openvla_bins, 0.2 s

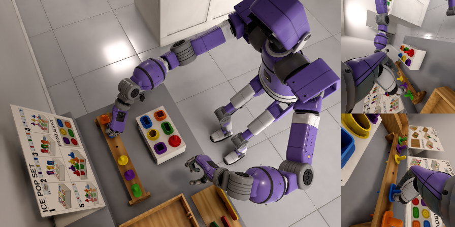R -260 75 1213, -59 39 71, 7 90 -44, 3, tips 15 33 124, 16 58 125, 6 44 70, -10 40 62. L 71 214 1004, -63 46 63, 22 88 -42, 32, tips 15 -14 124, 15 -80 126, 7 -43 74, -10 -40 66. Base. Camera 1234, 3 -44 -90

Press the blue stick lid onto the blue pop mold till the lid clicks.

129 121 113 128 128 128 1 128 128 128 128 128 128 128 128 127 128 128 127 128 128 128 128 128 128 86 128 128 128 128 128 128 128 128 128 128 128 128 128 128 128
